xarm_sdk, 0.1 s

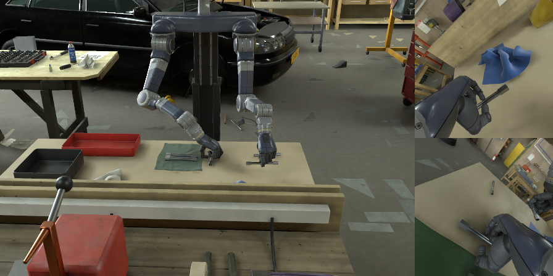R 440 53 816, 0 0 -100, 2 100 0, 14, tips 17 26 106, 17 68 107, 6 43 74, -10 40 66, -21 39 60. L 605 283 881, 0 0 -100, -100 -9 0, 3, tips 18 -33 106, 18 -58 108, 6 -45 63, -10 -43 56, -22 -42 51. Base. Camera 2168 138 1744, -90 -5 -43, -5 100 -1
right.set_servo_cartesian([440.1, 53.5, 816.3, 179.9, 0.1, 178.7])
right.set_gripper_position(128)
right.move_thumb(17.1, 26.1, 106.2)
right.move_index(17.3, 67.7, 107.4)
right.move_middle(6.3, 43.4, 74.2)
right.move_ring(-9.8, 40.1, 66.2)
right.move_little(-21.2, 39.2, 59.8)
left.set_servo_cartesian([605.0, 282.6, 880.6, 179.8, 0.1, -84.6])
left.set_gripper_position(24)
left.move_thumb(18.3, -33.5, 106.4)
left.move_index(18.4, -57.8, 107.8)
left.move_middle(6.4, -44.6, 63.1)
left.move_ring(-10.0, -43.2, 56.1)
left.move_little(-21.9, -41.7, 51.3)
base.move(0.0, 0.0, 0.0)

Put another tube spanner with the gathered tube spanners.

right.set_servo_cartesian([440.7, 53.1, 813.8, 179.9, 0.1, 178.7])
right.set_gripper_position(131)
right.move_thumb(17.7, 26.0, 106.2)
right.move_index(17.1, 67.2, 107.6)
right.move_middle(6.3, 43.4, 74.3)
right.move_little(-20.6, 39.2, 59.4)
left.set_servo_cartesian([605.0, 282.6, 880.9, 179.8, 0.1, -84.5])
left.set_gripper_position(0)
left.move_thumb(18.1, -38.7, 103.7)
left.move_index(19.5, -51.6, 104.7)
left.move_middle(6.4, -44.6, 63.0)
left.move_ring(-10.2, -42.7, 55.6)
left.move_little(-21.4, -41.2, 51.7)
base.move(0.0, 0.2, 0.0)
